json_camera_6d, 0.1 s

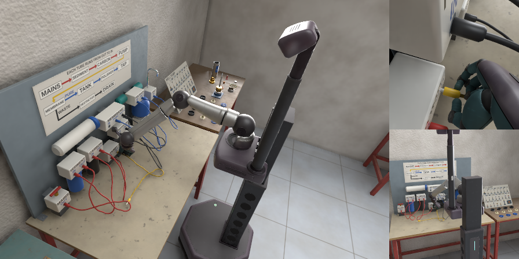R -451 155 1510, -61 68 40, 35 -22 91, 4, tips 13 35 103, 18 64 107, 7 45 62, -10 43 56, -22 42 51. Base. Camera 1161, 14 -78 -62
{"arm": {"position": [-0.451, 0.155, 1.510], "rotation": [-0.709, -0.698, 0.103, 0.350, -0.221, 0.910], "gripper": 0.004, "thumb": [0.013, 0.035, 0.103], "index": [0.018, 0.064, 0.107], "middle": [0.007, 0.045, 0.062], "ring": [-0.010, 0.043, 0.056], "little": [-0.022, 0.042, 0.051]}, "base": [0.000, 0.000, 0.000]}

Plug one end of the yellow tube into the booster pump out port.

{"arm": {"position": [-0.435, 0.159, 1.508], "rotation": [-0.688, -0.719, 0.103, 0.361, -0.215, 0.907], "gripper": 0.005, "thumb": [0.014, 0.032, 0.104], "index": [0.018, 0.063, 0.107], "middle": [0.007, 0.044, 0.066], "ring": [-0.010, 0.042, 0.058], "little": [-0.022, 0.041, 0.052]}, "base": [0.000, 0.000, 0.000]}
